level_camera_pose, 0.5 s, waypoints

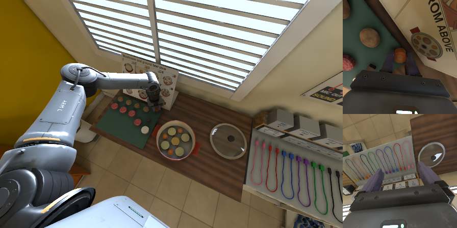R 552 361 -75, 0 100 0, -88 0 48, 94. L -109 743 406, 0 100 0, 95 0 31, 31. Base. Head 29 64. Camera 1557, 0 90 44, 100 0 0
R638590231500600500412500548094 L473686352500600500595500531031 B500500500 E500500

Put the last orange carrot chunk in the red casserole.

L477666346500600500596500528025
